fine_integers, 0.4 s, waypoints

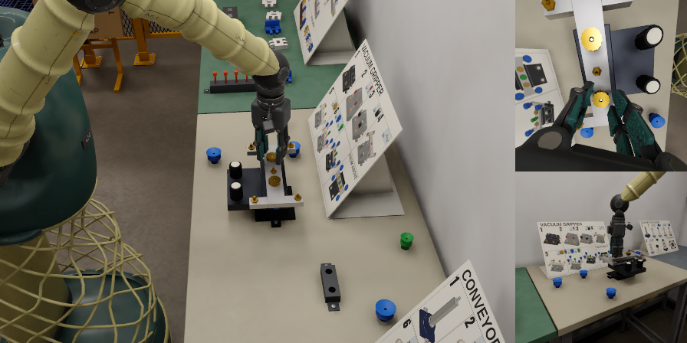R 656 9 138, 0 0 -100, -95 31 0, 36. Camera 728 -1095 1017, -7 76 -65, 100 7 -3
65646,854,13822,-18441,25395,-24,3583

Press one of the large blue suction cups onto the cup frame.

66864,6056,16618,-24391,19739,-10,6185
